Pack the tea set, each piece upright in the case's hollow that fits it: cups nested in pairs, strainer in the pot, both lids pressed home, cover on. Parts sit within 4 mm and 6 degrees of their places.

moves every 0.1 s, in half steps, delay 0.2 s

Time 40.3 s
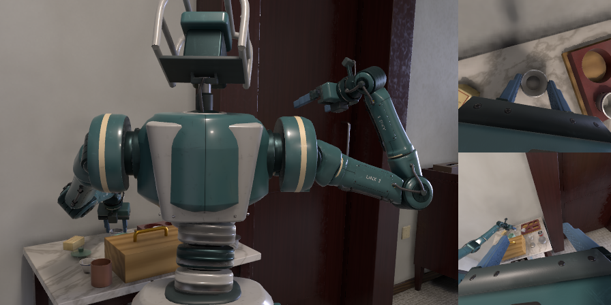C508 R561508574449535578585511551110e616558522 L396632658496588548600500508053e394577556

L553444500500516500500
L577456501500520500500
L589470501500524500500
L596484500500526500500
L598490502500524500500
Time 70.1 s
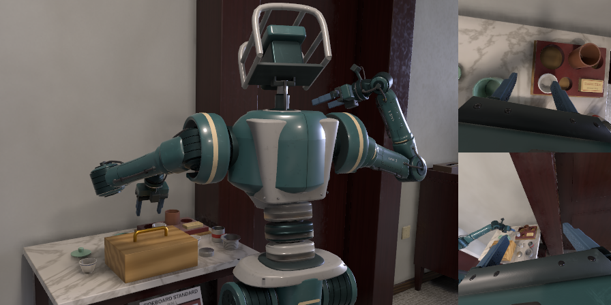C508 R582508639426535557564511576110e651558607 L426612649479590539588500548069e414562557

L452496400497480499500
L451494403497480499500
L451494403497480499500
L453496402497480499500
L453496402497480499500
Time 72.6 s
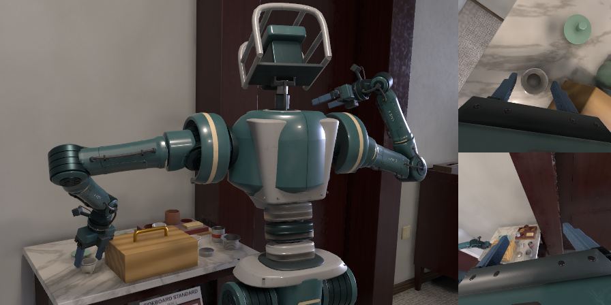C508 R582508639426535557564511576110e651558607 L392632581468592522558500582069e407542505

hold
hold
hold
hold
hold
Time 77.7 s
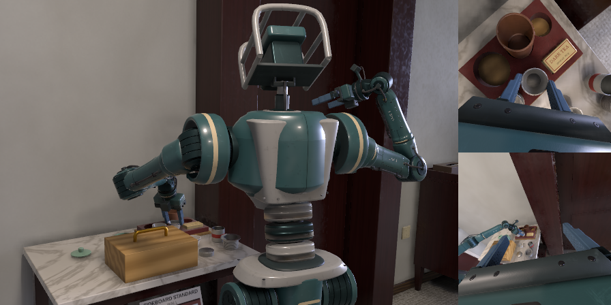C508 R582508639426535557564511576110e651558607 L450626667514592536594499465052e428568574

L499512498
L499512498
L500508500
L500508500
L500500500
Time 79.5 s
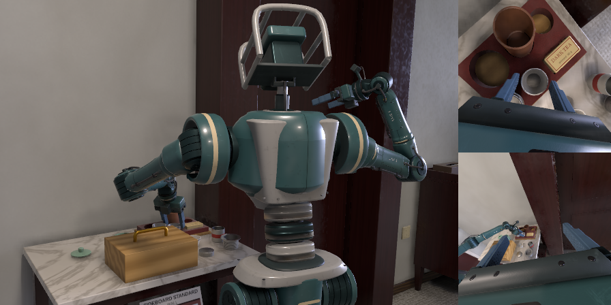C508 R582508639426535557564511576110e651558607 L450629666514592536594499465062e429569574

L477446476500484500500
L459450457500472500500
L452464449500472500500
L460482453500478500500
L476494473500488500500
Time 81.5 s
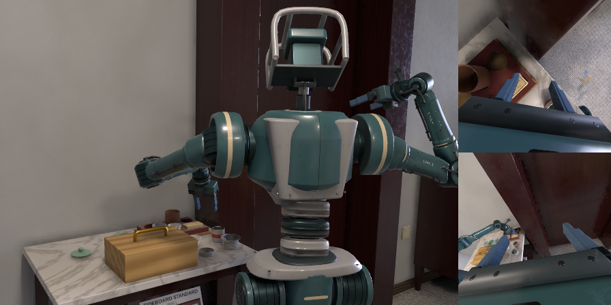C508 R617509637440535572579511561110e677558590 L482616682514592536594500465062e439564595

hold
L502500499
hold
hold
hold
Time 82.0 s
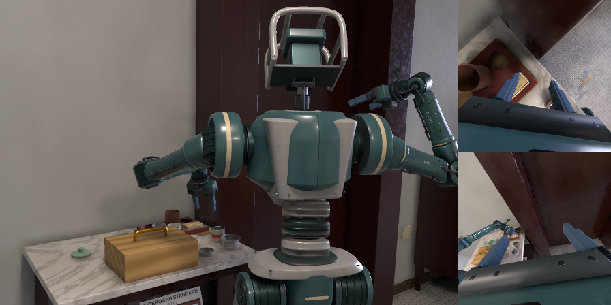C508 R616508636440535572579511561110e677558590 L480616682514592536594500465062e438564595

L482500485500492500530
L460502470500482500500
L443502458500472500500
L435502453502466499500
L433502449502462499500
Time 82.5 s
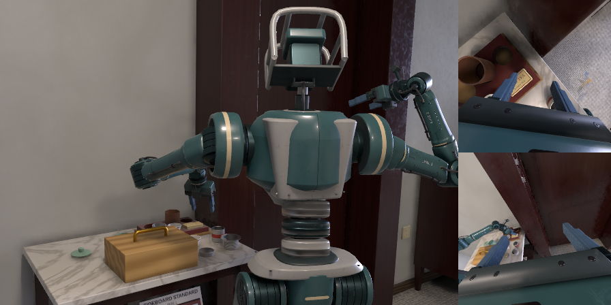C508 R616508636440535572579511561110e677558590 L476616678512592537596499471073e435564591

L434502451500462500500
L437502454500464500500
L440504455501464502500
L442504455501462502500
L442502455500462500500
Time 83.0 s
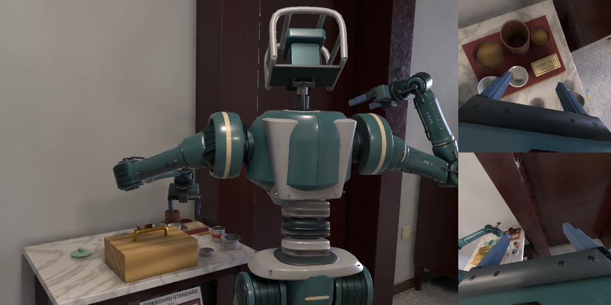C508 R616508636440535572579511561110e677558590 L459617665499592540600499505092e426561576

L440502455500464500500
L440502455501464502500
L442504455501464502500
L442502455500462500500
L442502455500462500500
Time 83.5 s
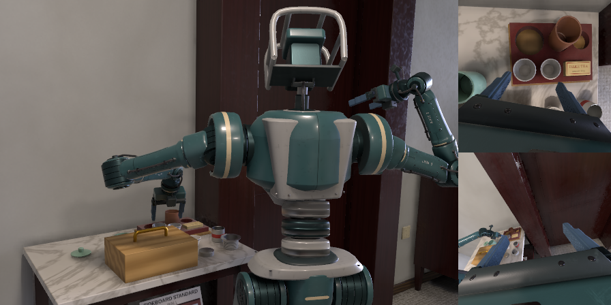C508 R616508636440535572579511561110e677558590 L443617653484591538592500538092e421558564

L440502451501464502500
L438504450501464502500
L435504448500464500500
L433504447498464501500
L435506447499466503500
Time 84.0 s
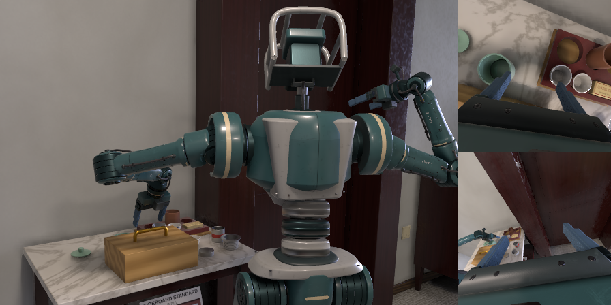C508 R616508636440535572579511561110e677558590 L427618640472591531574500568092e418552554

L446508455501474502500
L461508467500482500500
L479506482
hold
hold
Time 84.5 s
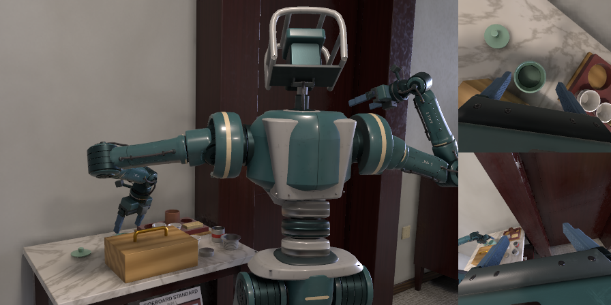C508 R616508636440535572579511561110e677558590 L412620628464591523553500585092e417546546

hold
L499514503
L495528504500498500500
L495538504
L497538503
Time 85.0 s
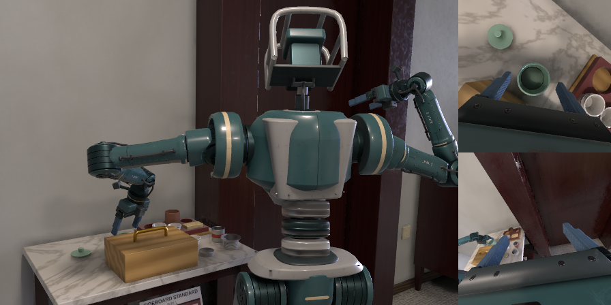C508 R616508636440535572579511561110e677558590 L410621627464591522552500585092e417546546

L498532501
L498520501
L500510500
L502504499
hold
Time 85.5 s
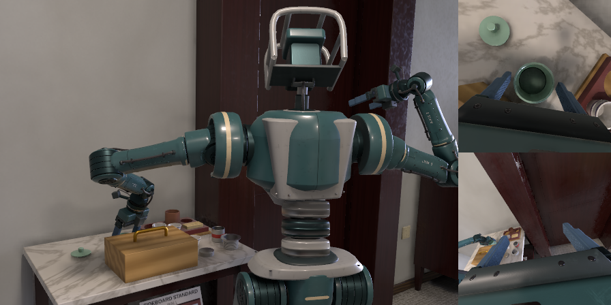C508 R616508636440535572579511561110e677558590 L410630628464591522551500586092e417550548

L500500500500500500478
hold
L500502500
hold
hold
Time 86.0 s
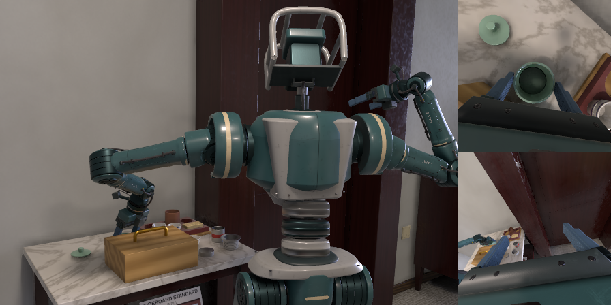C508 R616508636440535572579511561110e677558590 L410630628464591522551500586077e417550548

hold
L500502500500500500494
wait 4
L501480504500502500500
L503458509500506500500
L507444527501516502500
L515442543501528502500
L520450552500534500500
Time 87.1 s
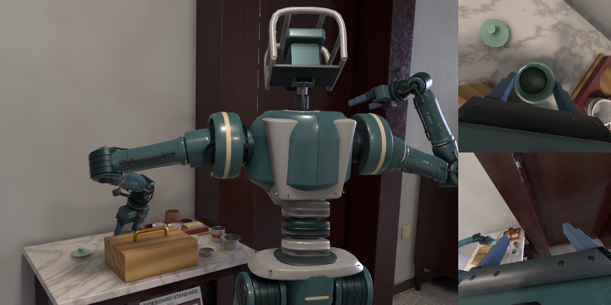C508 R616508636440535572579511561110e677558590 L410626629464591522553500585076e417549548

L522462556500536500500e500498525
L520470557500534500500e502504529
L521474559502534499500
L524480555502536499500
L524482555500536500500
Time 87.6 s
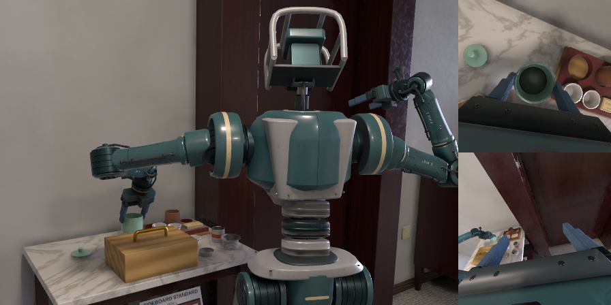C508 R616508636440535572579511561110e677558590 L415614642472591531576501566076e417548553

L522484556500534500500
L522486558500534500500
L522490558502536499500
L525494559502536499500
L526500561500534500500
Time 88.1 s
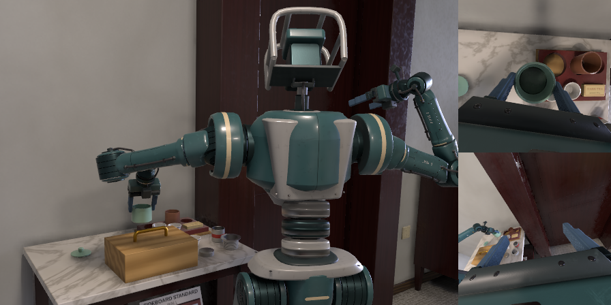C508 R616508636440535572579511561110e677558590 L421610658484591539593500538076e419553562

L526512561500534500500
L522532552500532500500
L517548543501528502500
L511550526501518502500
L505542509
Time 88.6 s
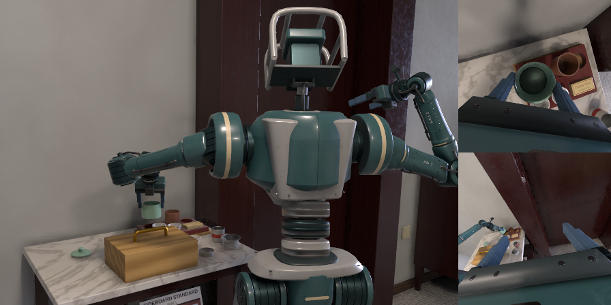C508 R616508636440535572579511561110e677558590 L427611672496591542600500509076e424558576

L500522500
L499506498
hold
hold
hold
L499500498
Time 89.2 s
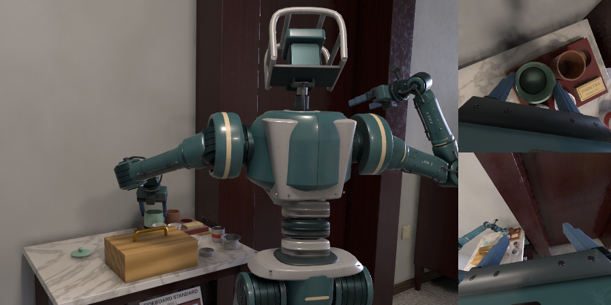C508 R616508636440535572579511561110e677558590 L429621677500591542600501498076e427562579

L499502498
L499506498
L499510498
L502510499
L502510499
L500510500
L500510500
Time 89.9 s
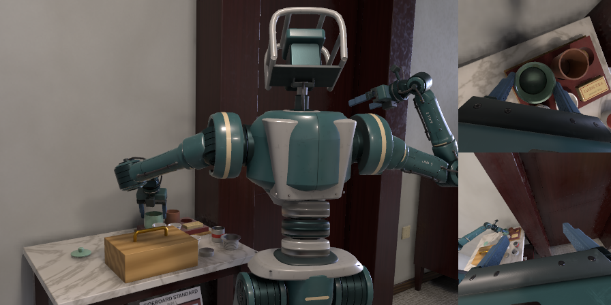C508 R616508636440535572579511561110e677558590 L429623676500591542600501498076e428562579

L500510500
L500510500
L500508500
L500508500
L500508500
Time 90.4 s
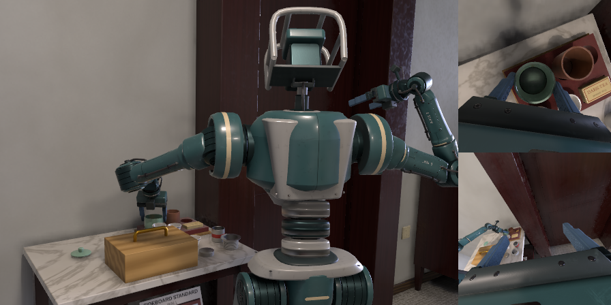C508 R616508636440535572579511561110e677558590 L429626676500591542600501498076e428563579

L499510498
L499500498
hold
L500500500
hold
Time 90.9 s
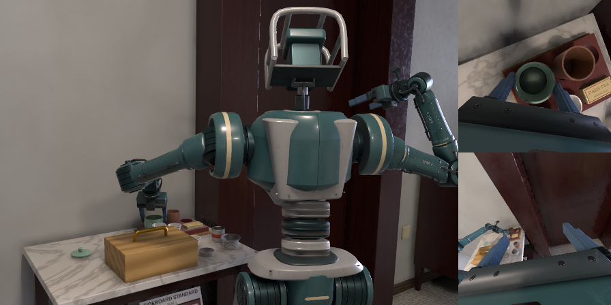C508 R616508636440535572579511561110e677558590 L429627677500591542600501498076e428564579

hold
hold
L500500500500500500514
L500500500500500500509
hold
hold
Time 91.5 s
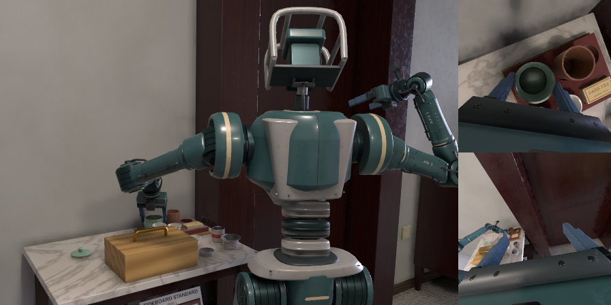C508 R616508636440535572579511561110e677558590 L429627676500591542600501498076e428564579

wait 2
L500478500
L504456499
L527446493500502500500
L555452483500504500482
L579472477500506500500
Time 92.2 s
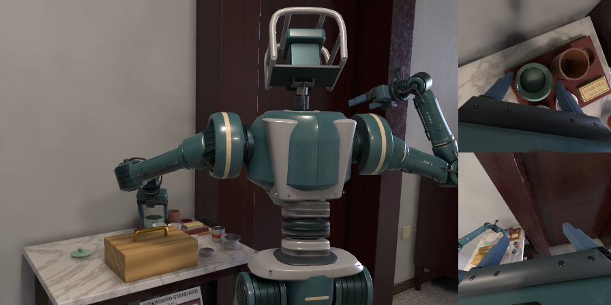C508 R616508636440535572579511561110e677558590 L429622676500591542600501498085e427562579

L594492471499506498500
L599504469499506498500
L599506469499508498500
L600508471499510498500
L600508471500508500500
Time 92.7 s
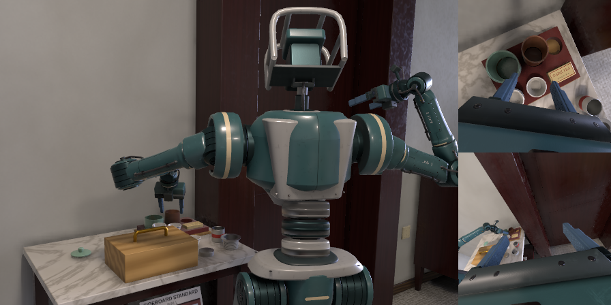C508 R616508636440535572579511561110e677558590 L447616671502591542600500494067e426561575

L599508469500508500500
L599508469499508498500
L594510473499508498500
L586510474500506500500
L567510479500504500500
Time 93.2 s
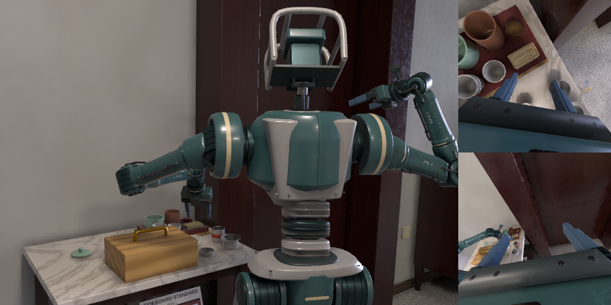C508 R616508636440535572579511561110e677558590 L477618662506591542599500486067e429566578

L546512486
L523508494500502500500
hold
hold
L500500500
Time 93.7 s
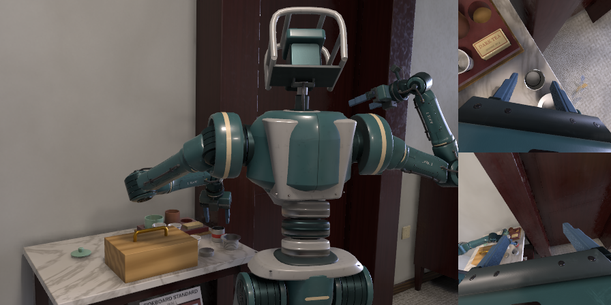C508 R616508636440535572579511561110e677558590 L493621657507591542598500483067e434572582

L500504500
L503522503e503502503
L504540505
L502544506
L501538502
L502522499
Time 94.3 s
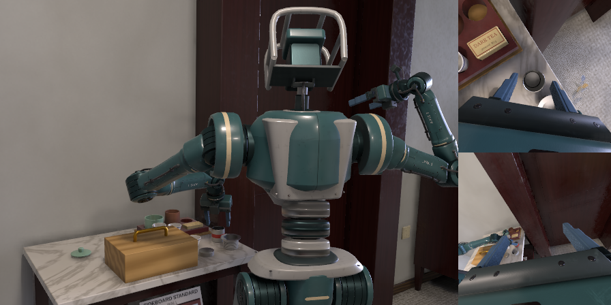C508 R616508636440535572579511561110e677558590 L493625658508591542598500482067e435572583

hold
L500500500
L499500498498500501478
hold
L500502500
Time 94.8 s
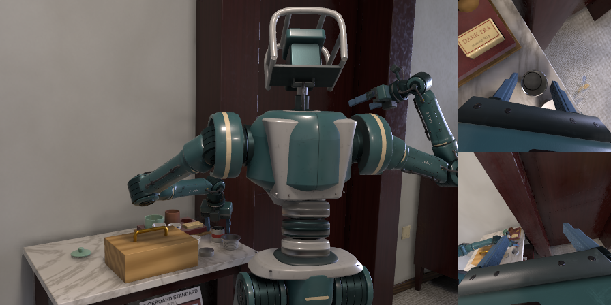C508 R616508636440535572579511561110e677558590 L494630658508591542598500482067e436574583

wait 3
L500502500500500500494
hold
hold
L497480503
L491458510500502500500
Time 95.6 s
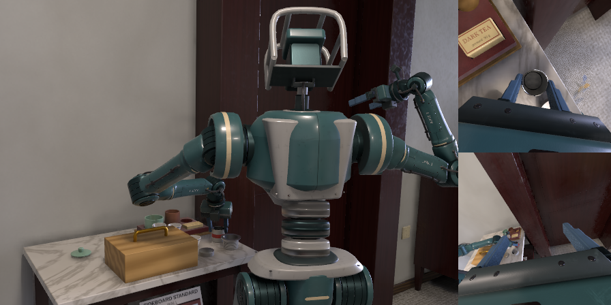C508 R616508636440535572579511561110e677558590 L493631658507591541598500482049e436574583

L476444529502508499500
L460446548500514500500
L445456566499516498500
L439468574499518498500
L438480577502520499500
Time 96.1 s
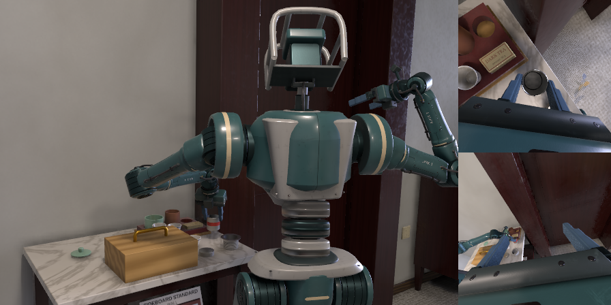C508 R616508636440535572579511561110e677558590 L487619665510591540597500475049e434569585

L438488577503520501500
L433494576501520502500
L435498576500520500500
L438508572502518499500
L444518564503516501500
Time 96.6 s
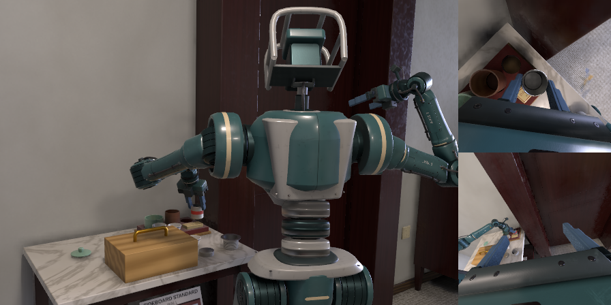C508 R616508636440535572579511561110e677558590 L471615684517591538591499460049e437564592

L462528543
L482532521501504502500
L494524506
hold
hold
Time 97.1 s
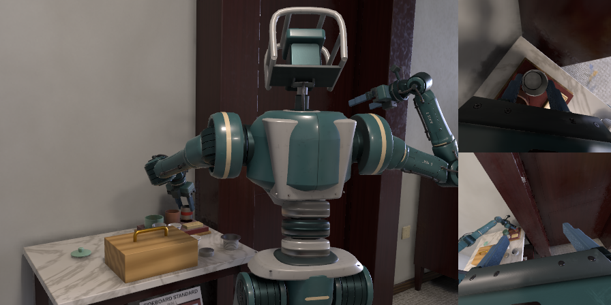C508 R616508636440535572579511561110e677558590 L459621698522591536586500449049e446563603

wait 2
L501502497
L501504496
L499508496
L499510498
L500510500
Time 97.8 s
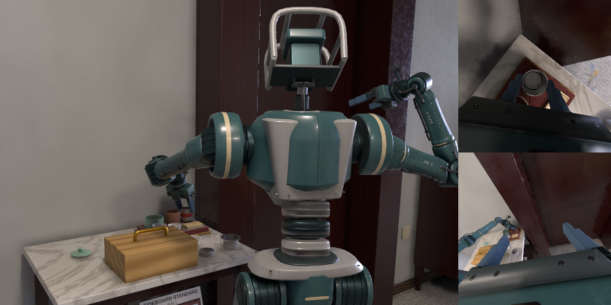C508 R616508636440535572579511561110e677558590 L459622698522591536586500449049e446564603

L501510502
L500510500
L500512500
L500512500
L502510499
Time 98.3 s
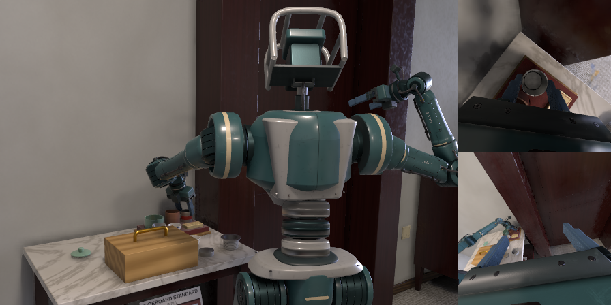C508 R616508636440535572579511561110e677558590 L459625698522591536586500449049e447565603

L500510500
L500508500
L500500500
hold
hold
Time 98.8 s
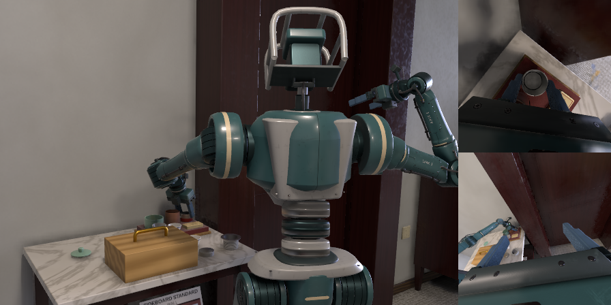C508 R616508636440535572579511561110e677558590 L460627698521591537586500449049e448565603

hold
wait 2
L500500500500500500514
L500500500500500500509
hold
hold
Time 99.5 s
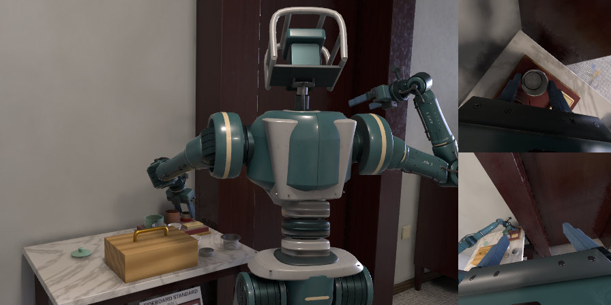C508 R616508636440535572579511561110e677558590 L460627698522591536586500449054e448565603

hold
hold
L499476498
L500452494500498500512
L504436475498490501500
L511436452498480501500
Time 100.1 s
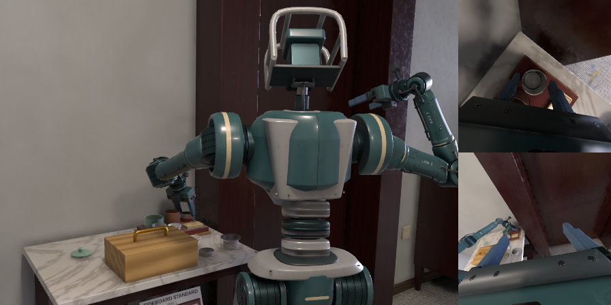C508 R616508636440535572579511561110e677558590 L459624697522591537586500450058e447565603

L515454427498472501500
L518480411498466501500
L519502409498464501500
L520512411497464499500
L518520413497464499500
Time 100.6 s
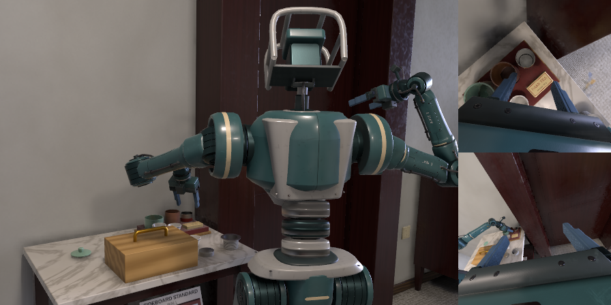C508 R616508636440535572579511561110e677558590 L463612680512591540596501471070e433561590

L516524414498464501500
L518526411498464501500
L518526411497464499500
L518528411497466499500
L517528416497468499500
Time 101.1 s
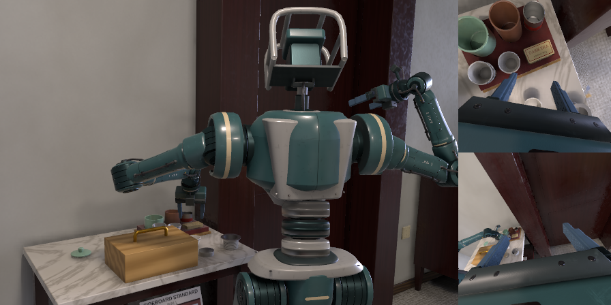C508 R616508636440535572579511561110e677558590 L468618657498592540600501504070e426563575

L515524433498476501500
L509520454498486501500
L505512477
hold
hold
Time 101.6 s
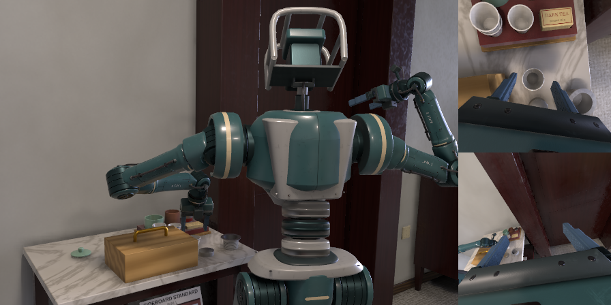C508 R616508636440535572579511561110e677558590 L471624640490592538597500525070e424565566

L500518506
L500534511
L499538509
L499530503
L500516500
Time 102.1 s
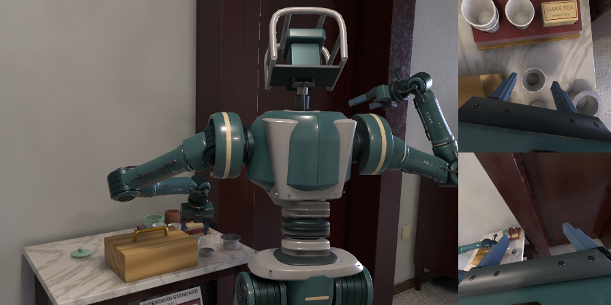C508 R616508636440535572579511561110e677558590 L471628640490592537597500525070e425567566

hold
L500500500
L500500500502500499478
hold
L500502500
hold
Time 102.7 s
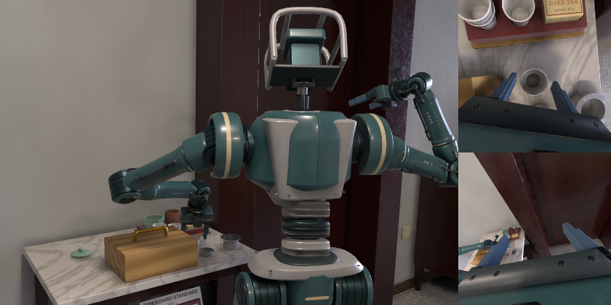C508 R616508636440535572579511561110e677558590 L471632640490592538597500525068e426568566

hold
hold
L500502500497500499496
hold
L500502500500500500500
hold
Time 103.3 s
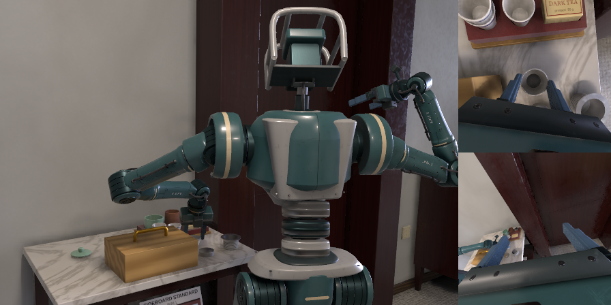C508 R616508636440535572579511561110e677558590 L471632641490592538597500525051e426568566

hold
hold
hold
L497480503500502500500
L489458512500506500500
L474444535500516500500
